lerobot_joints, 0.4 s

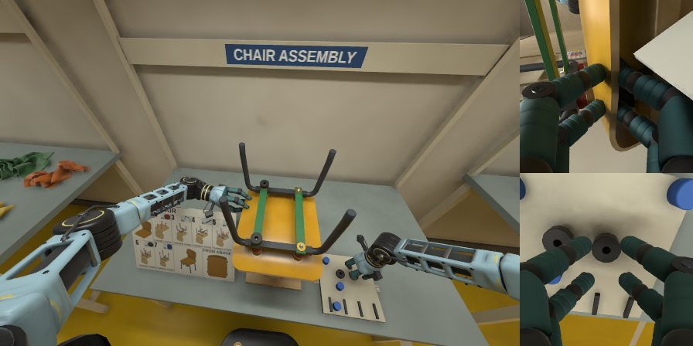R joints 70 61 -121 94 -108 43 -54, 378 -346 773, 0 0 -100, 13 -99 0, 23, tips 19 -19 131, 19 20 132, -19 19 131, -19 -19 131. L joints 56 36 -82 55 -19 73 61, 511 88 979, -11 -98 -17, 10 16 -98, 1, tips 18 10 130, 19 -7 130, -19 -7 131, -19 11 130. Torso joints 799. Base. Camera 136 7 1503, 72 6 -70, 8 -100 0
{"right_j1.pos": 70.4, "right_j2.pos": 61.2, "right_j3.pos": -121.2, "right_j4.pos": 93.8, "right_j5.pos": -108.2, "right_j6.pos": 43.2, "right_j7.pos": -53.9, "right_grip.pos": 20, "right_thumb_x.pos": 19.0, "right_thumb_y.pos": -19.5, "right_thumb_z.pos": 130.7, "right_index_x.pos": 18.6, "right_index_y.pos": 19.5, "right_index_z.pos": 131.5, "right_middle_x.pos": -18.6, "right_middle_y.pos": 19.4, "right_middle_z.pos": 130.8, "right_ring_x.pos": -18.6, "right_ring_y.pos": -19.3, "right_ring_z.pos": 131.2, "left_j1.pos": 55.9, "left_j2.pos": 35.7, "left_j3.pos": -82.0, "left_j4.pos": 54.5, "left_j5.pos": -19.0, "left_j6.pos": 73.0, "left_j7.pos": 60.9, "left_grip.pos": 1, "left_thumb_x.pos": 18.3, "left_thumb_y.pos": 9.8, "left_thumb_z.pos": 129.7, "left_index_x.pos": 18.6, "left_index_y.pos": -7.2, "left_index_z.pos": 130.3, "left_middle_x.pos": -18.6, "left_middle_y.pos": -6.6, "left_middle_z.pos": 130.5, "left_ring_x.pos": -18.6, "left_ring_y.pos": 10.7, "left_ring_z.pos": 129.9, "t1.pos": 799.1, "forward.pos": 0.0, "left.pos": 0.0, "turn_left.pos": 0.0}

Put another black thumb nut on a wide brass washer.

{"right_j1.pos": 65.6, "right_j2.pos": 56.5, "right_j3.pos": -121.1, "right_j4.pos": 86.8, "right_j5.pos": -107.5, "right_j6.pos": 38.8, "right_j7.pos": -54.6, "right_grip.pos": 21, "right_thumb_x.pos": 19.0, "right_thumb_y.pos": -19.5, "right_thumb_z.pos": 130.6, "right_index_x.pos": 18.6, "right_index_y.pos": 19.4, "right_index_z.pos": 131.6, "right_middle_x.pos": -18.6, "right_middle_y.pos": 19.6, "right_middle_z.pos": 130.6, "right_ring_x.pos": -18.6, "right_ring_y.pos": -19.2, "right_ring_z.pos": 131.3, "left_j1.pos": 56.2, "left_j2.pos": 36.1, "left_j3.pos": -82.2, "left_j4.pos": 55.3, "left_j5.pos": -19.4, "left_j6.pos": 72.3, "left_j7.pos": 61.3, "left_grip.pos": 0, "left_thumb_x.pos": 18.1, "left_thumb_y.pos": -16.2, "left_thumb_z.pos": 113.7, "left_index_x.pos": 17.6, "left_index_y.pos": 23.0, "left_index_z.pos": 111.3, "left_middle_x.pos": -18.6, "left_middle_y.pos": 27.5, "left_middle_z.pos": 106.5, "left_ring_x.pos": -17.6, "left_ring_y.pos": -30.3, "left_ring_z.pos": 91.9, "t1.pos": 799.2, "forward.pos": 0.1, "left.pos": -0.1, "turn_left.pos": 0.0}
